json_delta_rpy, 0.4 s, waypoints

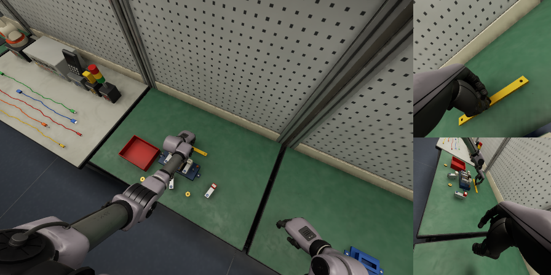R 338 -235 1048, 0 0 -100, 57 82 0, 21, tips 15 21 124, 23 72 125, 5 43 74, -11 40 66, -27 37 59. L 543 308 861, 0 0 -100, -100 -1 0, 10, tips 15 -33 124, 21 -58 125, 5 -58 125, -12 -43 56, -28 -40 51. Base. Camera 215 29 1806, 39 21 -90, 47 -88 0

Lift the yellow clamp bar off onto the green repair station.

{"right": {"position": {"x": 0.2, "y": 0.2, "z": 0.2}, "thumb": {"thumb_x": -0.3, "thumb_y": -0.1, "thumb_z": 0.0}, "index": {"index_x": -0.5, "index_y": -0.6, "index_z": -0.1}, "middle": {"middle_x": 0.0, "middle_y": 0.2, "middle_z": -0.4}, "ring": {"ring_x": -0.2, "ring_y": 0.2, "ring_z": -0.6}, "little": {"little_x": 0.0, "little_y": 0.0, "little_z": 0.1}}, "left": {"position": {"x": -0.2, "y": 0.0, "z": 0.3}, "rotation": {"roll": -0.1, "pitch": 0.3, "yaw": -0.5}, "grip": 0.12, "thumb": {"thumb_x": -0.2, "thumb_y": 1.5, "thumb_z": 0.0}, "index": {"index_x": 0.0, "index_y": -1.0, "index_z": 0.0}, "middle": {"middle_x": 0.0, "middle_y": -1.1, "middle_z": 0.1}, "ring": {"ring_x": 0.2, "ring_y": 0.4, "ring_z": 0.3}, "little": {"little_x": 0.2, "little_y": -0.1, "little_z": 0.0}}, "base": {"forward": 0.0, "left": 0.5, "turn_left": 0.0}}
